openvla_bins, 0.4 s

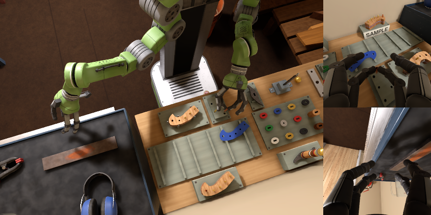R -390 43 945, -48 58 65, 61 76 -23, 65, tips 18 -12 146, 18 69 147, -18 52 147, -18 -9 146. L 274 4 1005, -17 93 33, -98 -20 6, 60, tips 18 38 147, 18 -38 147, -18 -9 146, -18 9 145. Base. Camera 1082, -1 -29 -96

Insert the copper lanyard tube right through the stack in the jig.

128 128 128 128 128 128 131 128 128 128 128 128 128 128 128 128 128 128 128 54 135 123 128 136 154 120 128 128 128 128 128 128 128 128 128 128 128 128 128 128 128
